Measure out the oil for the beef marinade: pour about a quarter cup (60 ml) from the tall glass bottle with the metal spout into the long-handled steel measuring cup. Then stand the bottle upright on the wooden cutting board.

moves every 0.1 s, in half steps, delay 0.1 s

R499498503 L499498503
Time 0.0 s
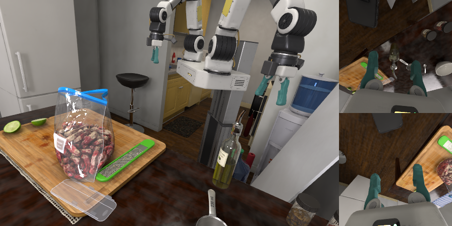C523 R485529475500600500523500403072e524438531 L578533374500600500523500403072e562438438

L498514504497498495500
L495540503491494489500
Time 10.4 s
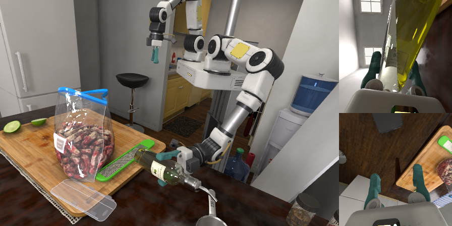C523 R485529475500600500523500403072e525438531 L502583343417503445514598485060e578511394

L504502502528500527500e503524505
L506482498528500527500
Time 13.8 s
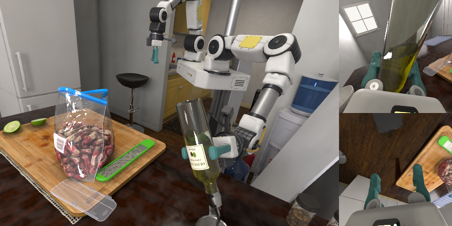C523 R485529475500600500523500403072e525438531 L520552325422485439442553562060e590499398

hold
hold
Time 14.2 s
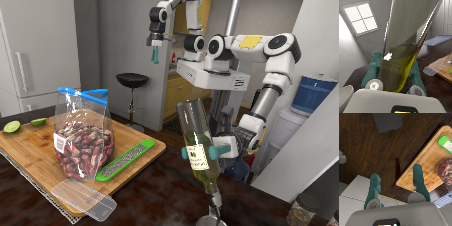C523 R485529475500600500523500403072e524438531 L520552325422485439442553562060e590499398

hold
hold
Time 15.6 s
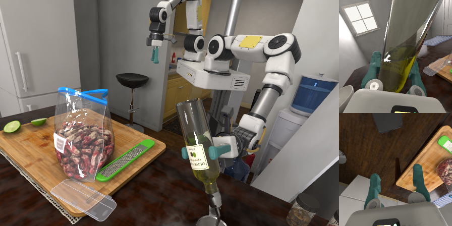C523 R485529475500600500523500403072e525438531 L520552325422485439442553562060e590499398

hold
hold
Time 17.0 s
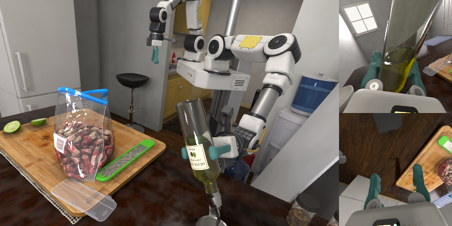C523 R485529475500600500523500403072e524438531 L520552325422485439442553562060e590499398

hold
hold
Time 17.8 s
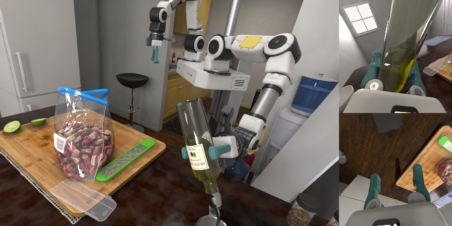C523 R485529475500600500523500403072e524438531 L520552325422485439442553562060e590499398

hold
hold
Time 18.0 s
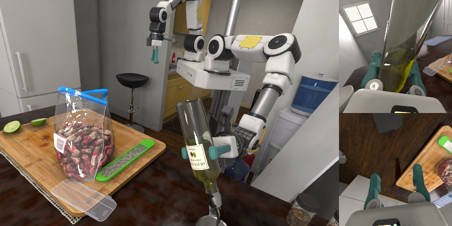C523 R485529475500600500523500403072e525438531 L520552325422485439442553562060e590499398

hold
hold
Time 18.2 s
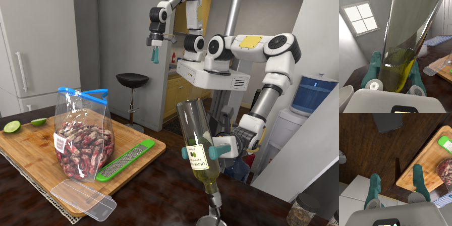C523 R485529475500600500523500403072e524438531 L520552325422485439442553562060e590499398

hold
hold
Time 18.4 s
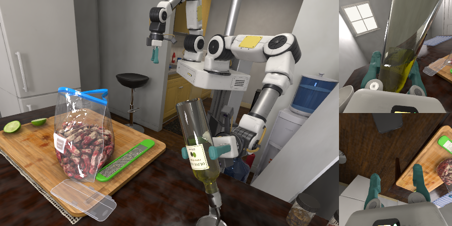C523 R485529475500600500523500403072e525438531 L520552325422485439442553562060e590499398

hold
hold
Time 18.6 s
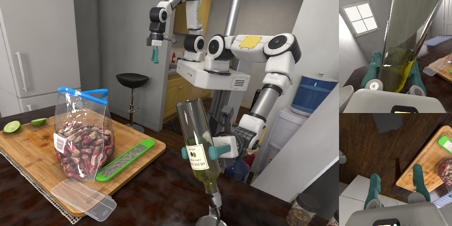C523 R485529475500600500523500403072e525438531 L520552325422485439442553562060e590499398

hold
hold
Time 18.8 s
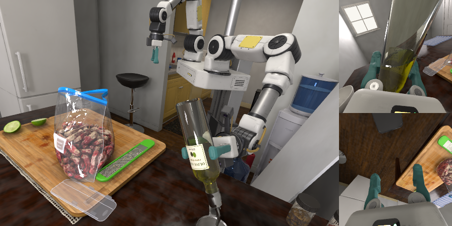C523 R485529475500600500523500403072e524438531 L520552325422485439442553562060e590499398

hold
hold
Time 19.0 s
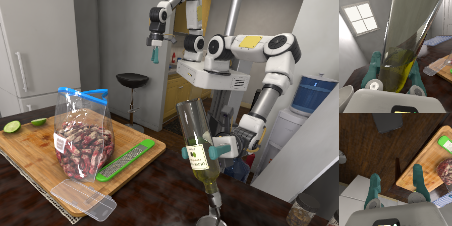C523 R485529475500600500523500403072e525438531 L520552325422485439442553562060e590499398

hold
hold
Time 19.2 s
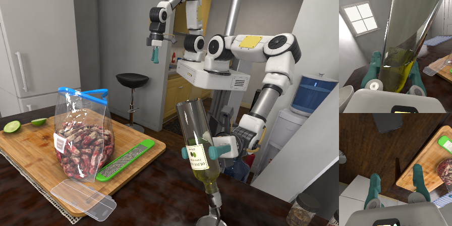C523 R485529475500600500523500403072e524438531 L520552325422485439442553562060e590499398

hold
hold
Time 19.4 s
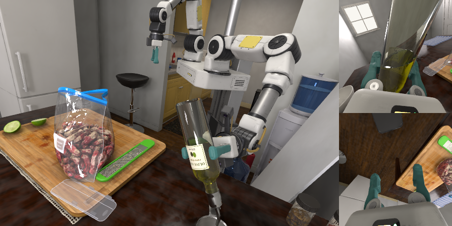C523 R485529475500600500523500403072e525438531 L520552325422485439442553562060e590499398

hold
hold
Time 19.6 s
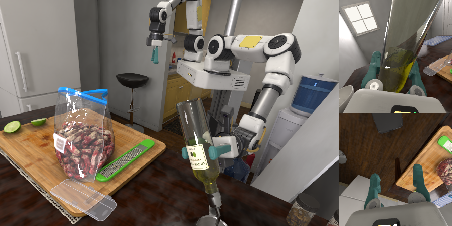C523 R485529475500600500523500403072e525438531 L520552325422485439442553562060e590499398

hold
hold
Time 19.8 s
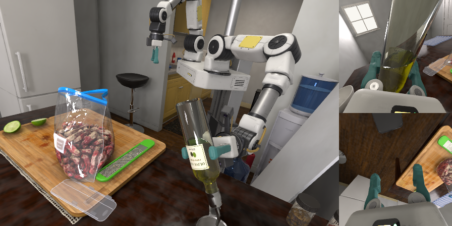C523 R485529475500600500523500403072e525438531 L520552325422485439442553562060e590499398

hold
hold
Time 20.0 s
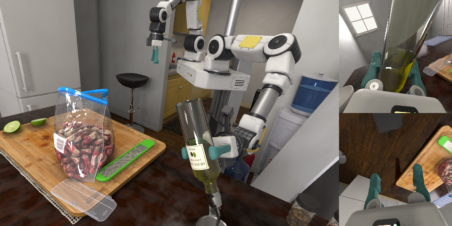C523 R485529475500600500523500403072e525438531 L520552325422485439442553562060e590499398

hold
hold
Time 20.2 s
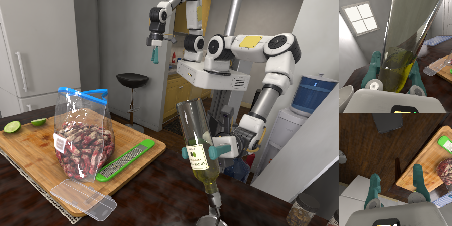C523 R485529475500600500523500403072e524438531 L520552325422485439442553562060e590499398

hold
hold
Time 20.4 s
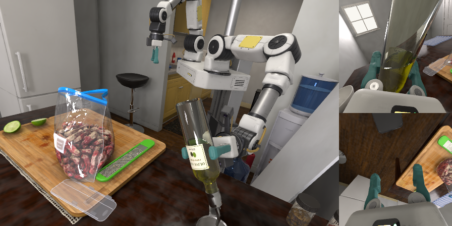C523 R485529475500600500523500403072e525438531 L520552325422485439442553562060e590499398

hold
hold
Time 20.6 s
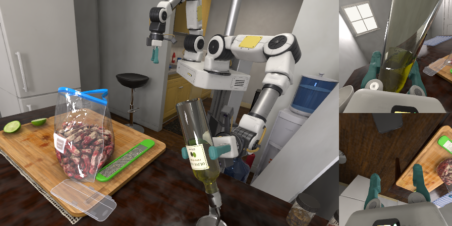C523 R485529475500600500523500403072e525438531 L520552325422485439442553562060e590499398

hold
hold
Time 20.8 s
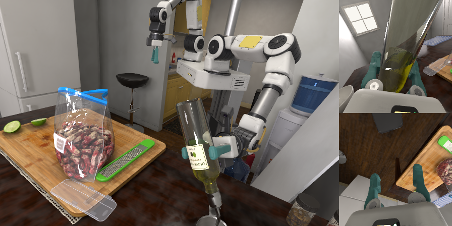C523 R485529475500600500523500403072e524438531 L520552325422485439442553562060e590499398

hold
hold
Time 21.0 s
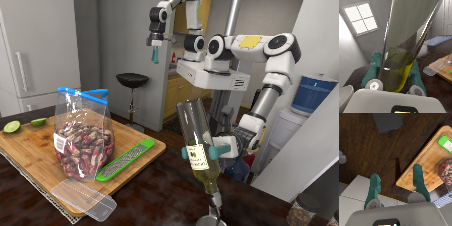C523 R485529475500600500523500403072e525438531 L520552325422485439442553562060e590499398

hold
hold
